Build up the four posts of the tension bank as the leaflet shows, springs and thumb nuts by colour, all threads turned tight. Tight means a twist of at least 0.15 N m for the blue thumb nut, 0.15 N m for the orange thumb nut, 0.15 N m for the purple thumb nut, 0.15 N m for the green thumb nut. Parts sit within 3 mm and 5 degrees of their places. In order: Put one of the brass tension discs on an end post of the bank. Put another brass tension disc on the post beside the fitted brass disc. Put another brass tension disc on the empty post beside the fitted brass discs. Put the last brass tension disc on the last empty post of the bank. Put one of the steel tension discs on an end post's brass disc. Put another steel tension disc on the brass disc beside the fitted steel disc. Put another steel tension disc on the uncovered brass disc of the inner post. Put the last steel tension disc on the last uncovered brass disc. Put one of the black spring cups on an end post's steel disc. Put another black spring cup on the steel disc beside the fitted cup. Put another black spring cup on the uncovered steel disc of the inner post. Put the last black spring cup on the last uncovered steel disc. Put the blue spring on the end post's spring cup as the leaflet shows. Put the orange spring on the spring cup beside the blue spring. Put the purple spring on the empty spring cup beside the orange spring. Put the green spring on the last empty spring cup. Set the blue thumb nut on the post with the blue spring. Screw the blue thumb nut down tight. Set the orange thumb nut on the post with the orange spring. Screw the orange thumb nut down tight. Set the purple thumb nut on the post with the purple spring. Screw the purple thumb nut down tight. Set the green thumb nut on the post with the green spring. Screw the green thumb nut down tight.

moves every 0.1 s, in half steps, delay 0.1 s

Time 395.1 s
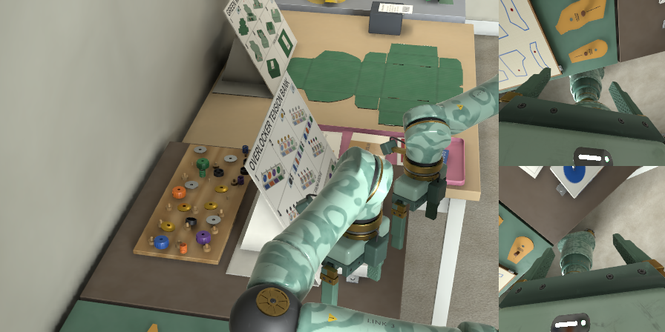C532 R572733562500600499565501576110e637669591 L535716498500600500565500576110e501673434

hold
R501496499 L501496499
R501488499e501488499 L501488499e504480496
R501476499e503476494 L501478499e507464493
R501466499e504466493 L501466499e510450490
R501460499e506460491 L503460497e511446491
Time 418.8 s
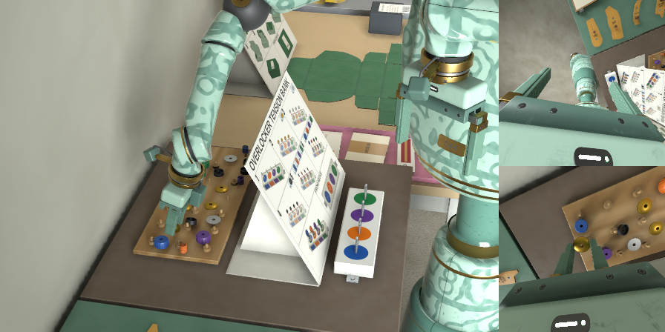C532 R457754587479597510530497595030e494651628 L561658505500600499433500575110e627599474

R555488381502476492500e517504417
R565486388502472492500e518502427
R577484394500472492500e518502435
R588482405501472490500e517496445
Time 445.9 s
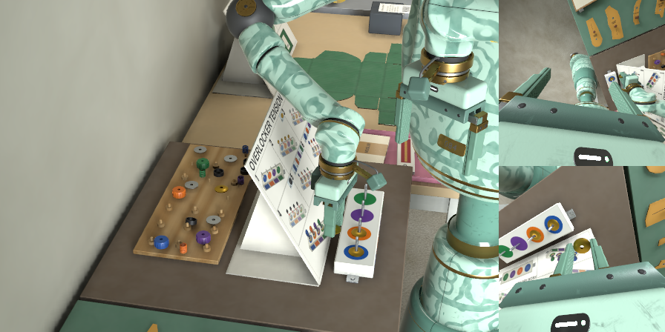C532 R537740575500600500457500410031e495652624 L561657505500600500433500575110e627599474

R559526622500500500500e509534577
R557528622e515534577
R551530613e525538588
R546532601500500498500e531536588
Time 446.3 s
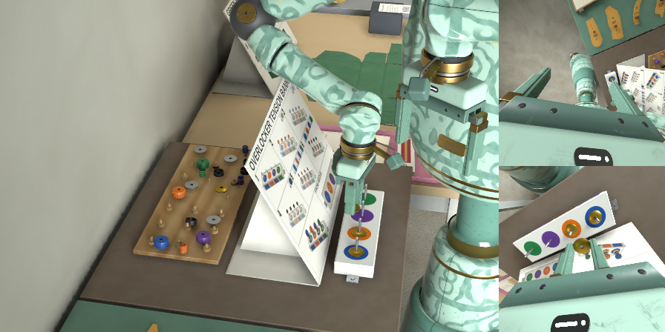C532 R549746600500600500457499410031e497659640 L561658505500600500433500575110e627599474

R531532576e526526566
R519528547e521520543
R509516521e513512523
hold
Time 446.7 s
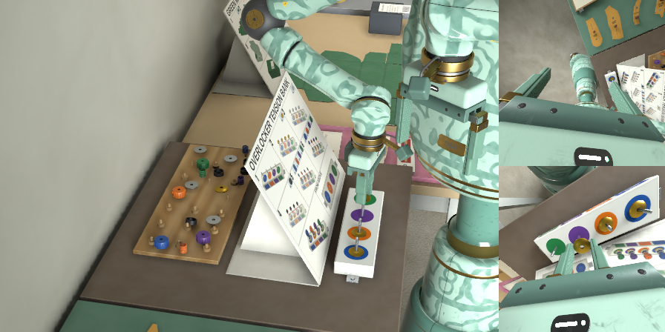C532 R556753617500600500457500410031e503665655 L561657506500600500433500575110e627599474

R500500500
hold
hold
R500498502
R498500502
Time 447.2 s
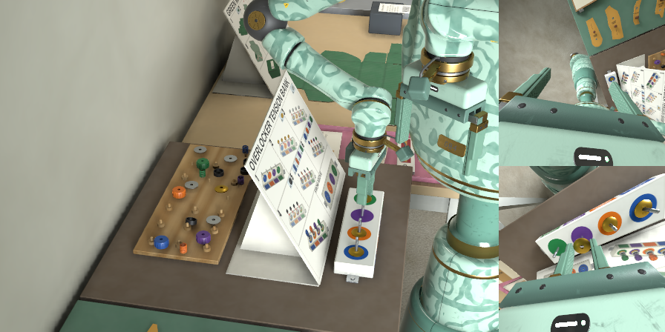C532 R556753617500600500457500410031e503665655 L561657506500600500433500575110e627599474

R498504502
R498508502
R500510500
R502510500
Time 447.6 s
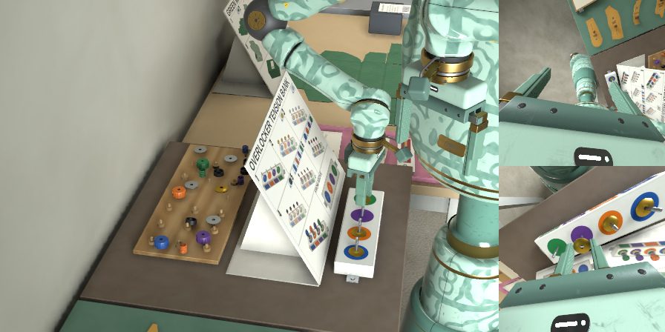C532 R555754618500600500457500410031e503665655 L561657505500600500433500575110e627599474

R502510500
R500510500
R500510500
R500510500
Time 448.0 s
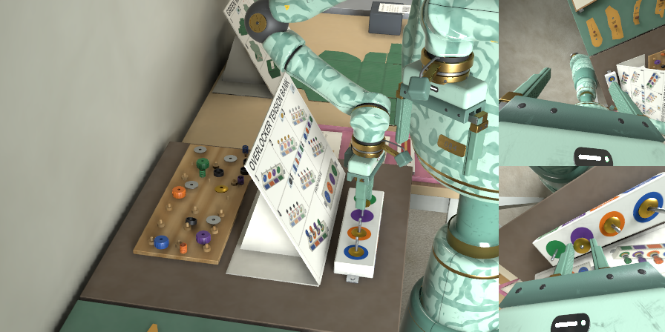C532 R556757618500600500457500410031e504667655 L561657505500600500433500575110e627599474

R500510500
R500510500
R502508500
R502510500
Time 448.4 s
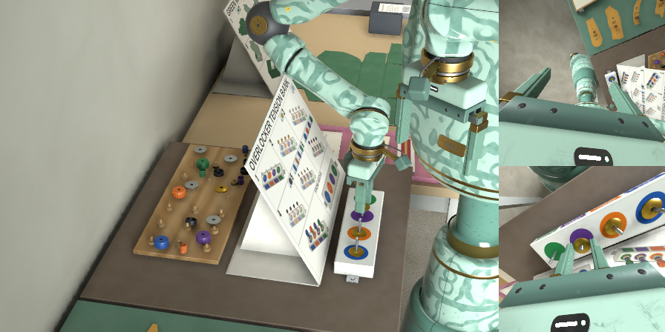C532 R556759618500600500457500410031e504667654 L561657505500600500433500575110e627599474

R500510500
R500510500
R500510500
R500510500
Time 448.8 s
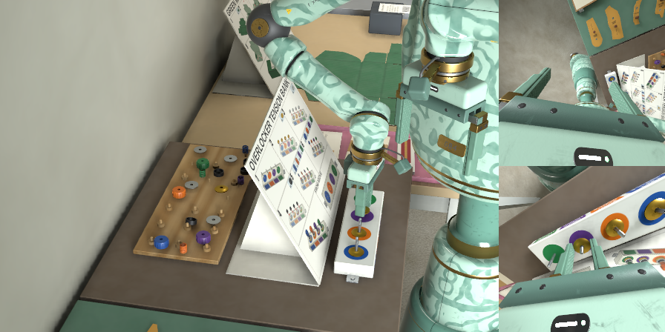C532 R556761618500600500457500410031e505669653 L561657505500600500433500575110e627599474

R500510500
R502510500
R502510500
R500508502
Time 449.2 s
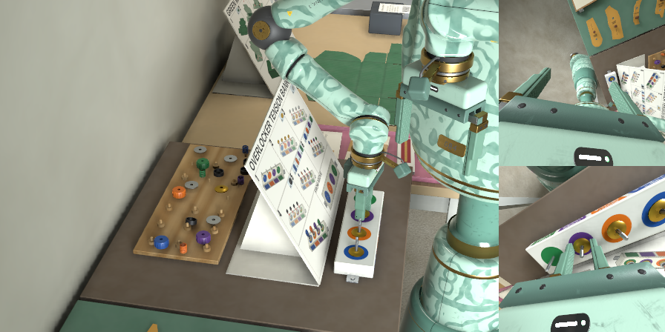C532 R556763617500600500457500410031e506670653 L561657505500600500433500575110e627599474

R500506502
hold
hold
R500500500500500500510
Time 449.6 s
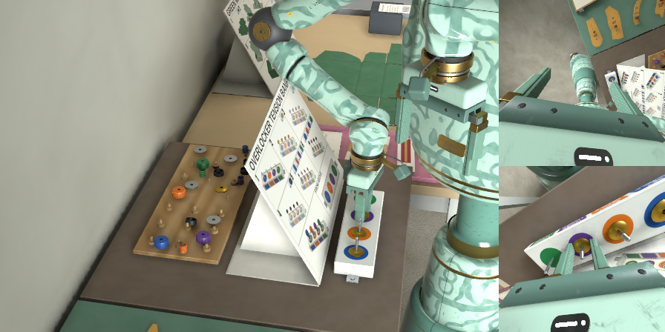C532 R556764618500600500457500410031e506670653 L561657505500600500433500575110e627599474

R500500500500500500508
hold
hold
R502496500
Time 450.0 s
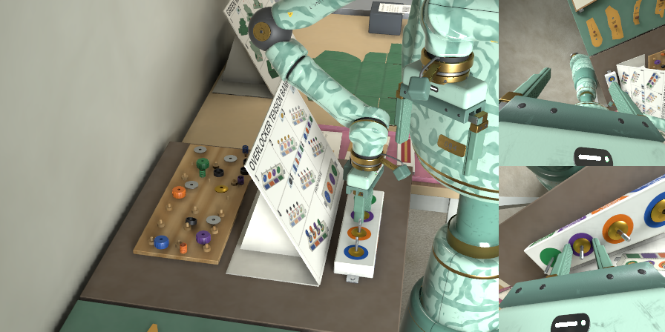C532 R556764618500600500457500410039e506670653 L561657505500600500433500575110e627599474

R502478500
R498456498
R491440487
R480434471
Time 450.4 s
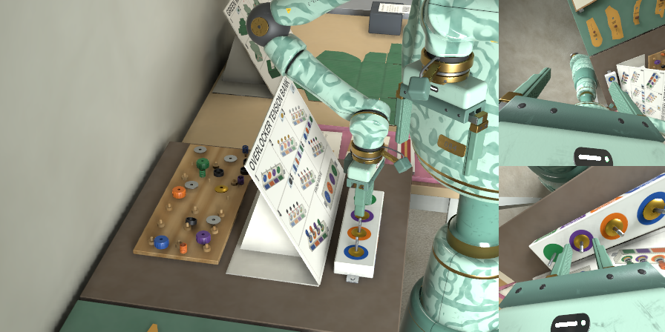C532 R555758617500600500457500410039e505668654 L561657505500600500433500575110e627599474

R463434444e470460472
R447436419
R438440404
R434444400500498500500
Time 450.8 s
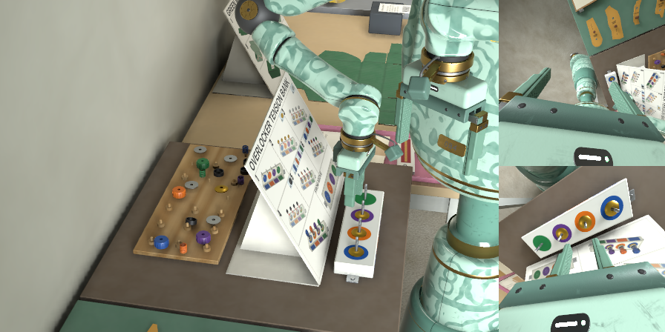C532 R547745604500600500457500410039e499660650 L561657506500600499433500575110e627599474

R432446400
R432450398500498502500
R430454398
R428456397502498500500
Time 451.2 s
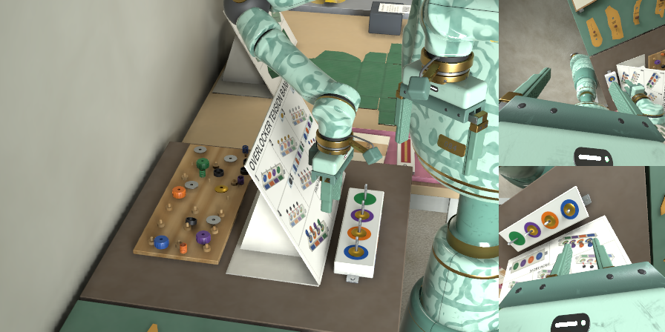C532 R533734583500600500458500409039e494651638 L561657506500600499433500575110e627599474

R426460399
R422468401500498500500
R411486408
R403504418498498502500
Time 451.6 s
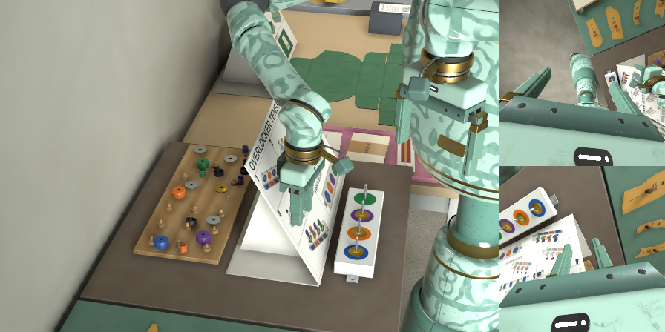C532 R514726560501600501460501408039e493644623 L561657505500600499433500575110e627599474

R394524437498498502500
R389542455500498502500
R383552477500498502500
R384554497500498502500
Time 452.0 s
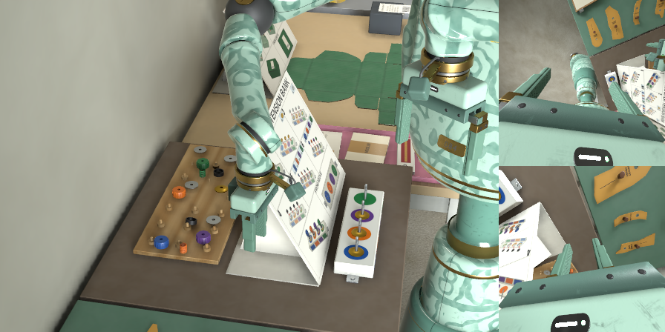C532 R494732549501600500461501408039e495647616 L561657505500600499433500575110e627599474

R394552530498498502500
R410550563498498502500
R432546598500498502500e490514560
R457538622500498502500e483504587
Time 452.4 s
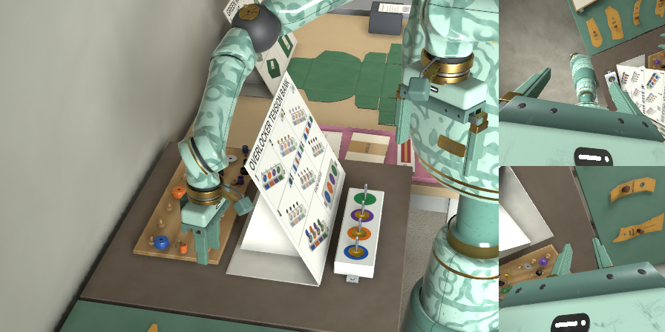C532 R472743560501600500462500407039e497655618 L561658505500600500433500575110e627599474

R478530631500498502500e484496605
R492524632e489492610
R502520632500498500500
R508520633
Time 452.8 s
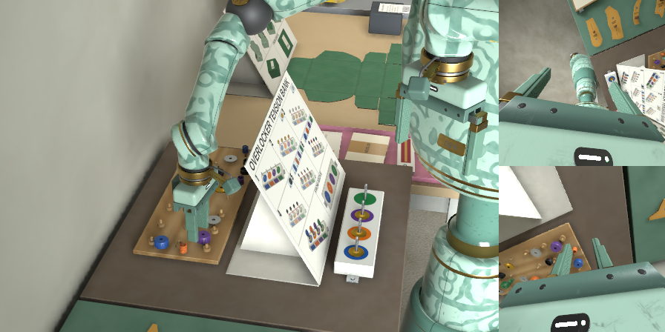C532 R469748583500600500463499407039e495654635 L561657506500600500433500575110e627599474

R512518631500498498500
R514516631
R516518631502498500500
R518518629502498500500
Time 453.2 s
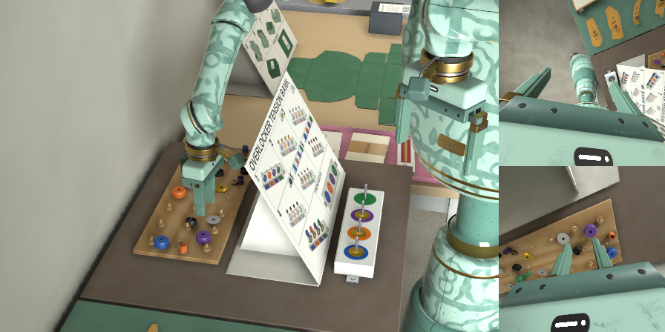C532 R471752611500600500465500406039e497651657 L561657506500600500433500575110e627599474

R520520629
R520522627500498498500
R521526619
R518528605
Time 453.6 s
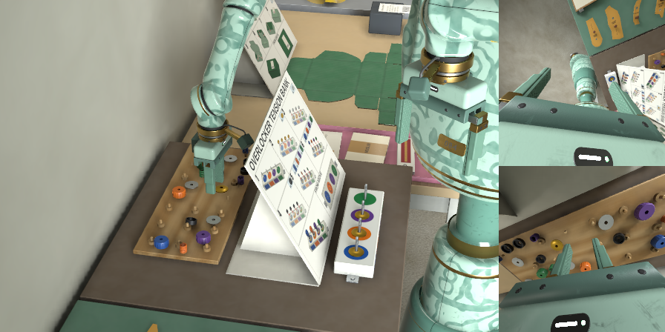C532 R475757637500600500466500406039e502647673 L561657506500600500433500575110e627599474

R513528575
R507526545
R503516518
hold
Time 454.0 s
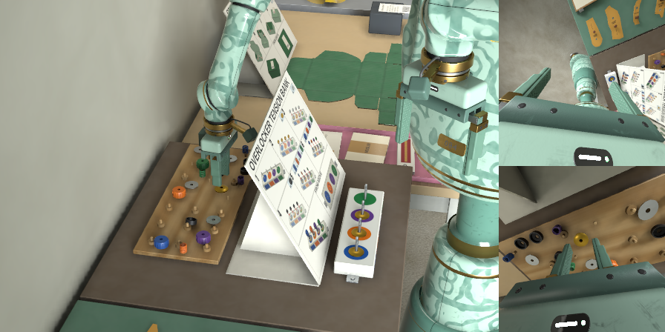C532 R477763652500600500466500406039e506647678 L561657506500600500433500575110e627599474

R502500500
hold
R502502500
R500516498
R500530498
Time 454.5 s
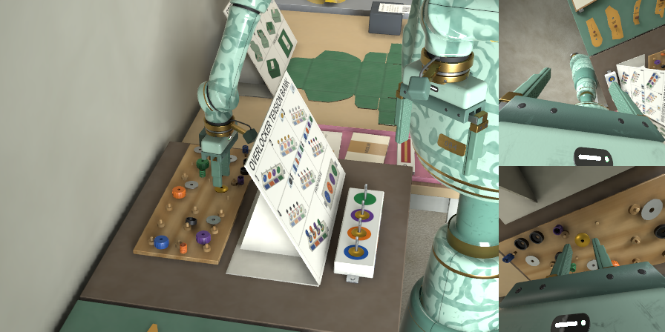C532 R478764651500600500466500406039e506648678 L561657506500600499433500575110e627599474

R500530500e495520480
R500520500e497512486
R500510500e496506492
hold
